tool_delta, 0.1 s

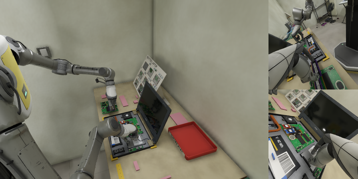R -63 724 647, 7 100 5, 76 -9 65, 5, tips 16 35 134, 17 66 136, 7 47 80, -11 43 71. L -211 689 927, -10 99 -3, -32 0 95, 31, tips 13 -18 134, 16 -82 136, 7 -48 68, -11 -47 60. Base. Camera 1602, -3 52 86, 100 6 0

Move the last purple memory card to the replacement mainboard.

R500500500500500500499t500500501i500500500m500500500r500500500 L510540513499503500485t501481496i502518496m500500500r500500500 B500500500
